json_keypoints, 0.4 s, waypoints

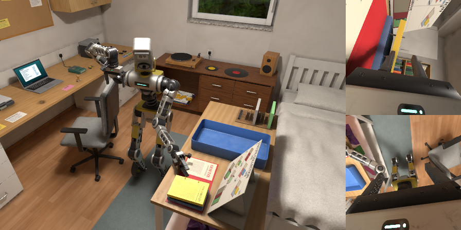R 332 -75 429, 0 0 -100, 0 -100 0, 110. L 584 504 80, 74 67 0, 0 0 100, 44. Base. Camera 1544 749 1138, -78 -28 -56, -34 94 1
{"right": {"points": [332.6, -74.6, 549.3, 332.5, -9.5, 429.3, 332.5, -139.5, 429.3]}, "left": {"points": [495.0, 422.8, 79.9, 583.6, 503.7, 112.0, 583.6, 503.7, 48.0]}, "base": [0.0, 0.0, 0.000]}

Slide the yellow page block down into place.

{"right": {"points": [333.4, -74.0, 549.4, 333.4, -9.0, 429.4, 333.3, -139.0, 429.4]}, "left": {"points": [502.3, 431.3, 115.0, 591.2, 512.0, 147.0, 591.5, 511.6, 83.0]}, "base": [-0.5, 0.0, 0.000]}
